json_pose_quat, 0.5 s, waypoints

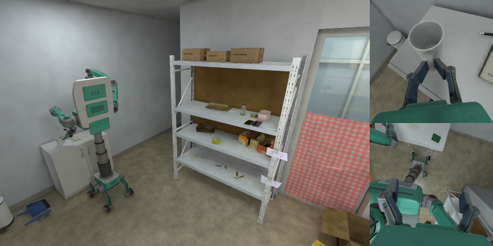R 335 -223 797, 0 0 -100, 0 -100 0, 116. L 518 224 122, 57 46 -68, 63 -78 0, 15. Base. Camera -2137 990 1269, 55 -74 -39, -81 -59 -1
{"right": {"position": [0.335, -0.223, 0.797], "rotation": [0.000, -1.000, 0.000, 0.001], "gripper": 0.116}, "left": {"position": [0.518, 0.224, 0.122], "rotation": [0.134, -0.864, -0.304, -0.380], "gripper": 0.015}, "base": [0.000, 0.000, 0.000]}

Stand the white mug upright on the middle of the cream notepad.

{"left": {"position": [0.584, 0.046, 0.125], "rotation": [0.153, -0.850, -0.290, -0.412], "gripper": 0.000}}
